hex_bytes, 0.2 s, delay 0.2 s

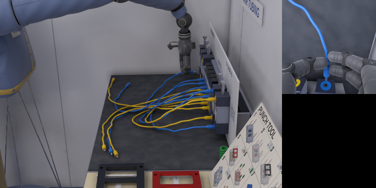R 201 767 2005, 5 100 0, 1 0 100, 0, tips 0 -14 159, 15 7 160, -15 11 160. Base. Camera 821, -1 40 92, 100 3 0

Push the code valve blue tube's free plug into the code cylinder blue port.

7C18047F6800800800FFF800800800800800800800800800800800800
